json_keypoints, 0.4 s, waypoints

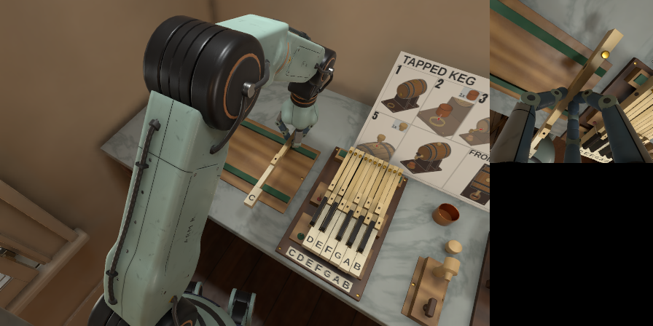R 460 -196 95, -1 4 -100, -37 -93 -3, 6, tips 0 -15 146, 5 8 143, -6 7 143. Base. Camera -52 -169 743, 54 12 -84, 17 -98 -2
{"arm": {"points": [461.8, -200.8, 215.1, 465.1, -183.8, 95.6, 455.5, -208.0, 94.7], "thumb": [0.0, -14.8, 145.6], "index": [4.9, 7.5, 142.8], "middle": [-5.7, 7.3, 142.7]}, "base": [0.0, 0.0, 0.000]}

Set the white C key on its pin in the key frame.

{"arm": {"points": [425.5, -289.7, 213.7, 428.6, -268.6, 94.4, 416.5, -299.7, 93.3], "thumb": [0.0, 9.8, 130.9], "index": [-15.8, -8.7, 124.8], "middle": [14.1, -9.1, 125.1]}, "base": [-0.2, 0.0, 0.000]}
